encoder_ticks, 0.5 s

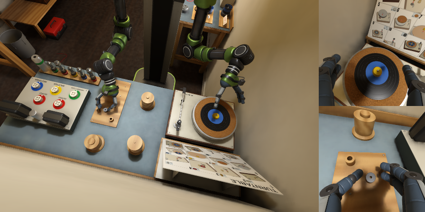R joints 0 -7 113 29 -69 69, 575 -199 64, 71 -21 -68, -4 -96 26, 35, tips 0 -27 146, 12 26 146, -12 25 147. L joints 48 -2 134 56 -97 74, 471 452 237, 70 31 -64, 41 -91 0, 126, tips 0 74 146, 12 -72 147, -12 -73 147. Torso joints 612. Base. Camera 862 110 889, -41 0 -91, -19 98 9
2047,1969,3330,2383,1266,2828,35,0,-27,146,12,26,146,-12,25,147,2592,2026,3576,2688,943,2885,126,0,74,146,12,-72,147,-12,-73,147,612,0,0,2048

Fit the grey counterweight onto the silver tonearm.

2047,1967,3314,2385,1284,2818,35,0,-27,146,12,25,146,-12,25,147,2592,2026,3576,2688,944,2886,126,0,74,146,12,-73,147,-12,-73,147,612,0,0,2048
